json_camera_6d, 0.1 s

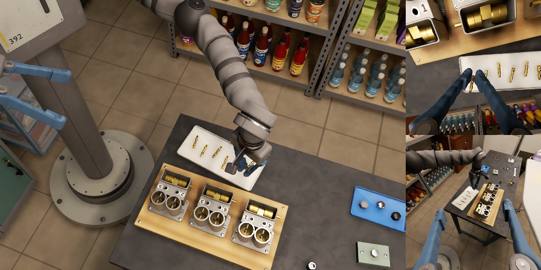R -290 -76 788, 84 25 48, 15 74 -66, 124. L 120 94 1071, 1 51 86, -72 -60 36, 6. Camera 1855, 0 -51 -86
{"right": {"position": [-0.290, -0.076, 0.788], "rotation": [0.521, -0.624, -0.582, 0.151, 0.739, -0.657], "gripper": 0.124}, "left": {"position": [0.120, 0.094, 1.071], "rotation": [-0.696, 0.620, -0.362, -0.718, -0.596, 0.360], "gripper": 0.006}}

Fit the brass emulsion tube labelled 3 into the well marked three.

{"right": {"position": [-0.290, -0.076, 0.788], "rotation": [0.521, -0.624, -0.582, 0.151, 0.738, -0.657], "gripper": 0.124}, "left": {"position": [0.120, 0.090, 1.064], "rotation": [-0.696, 0.621, -0.361, -0.718, -0.598, 0.356], "gripper": 0.007}}
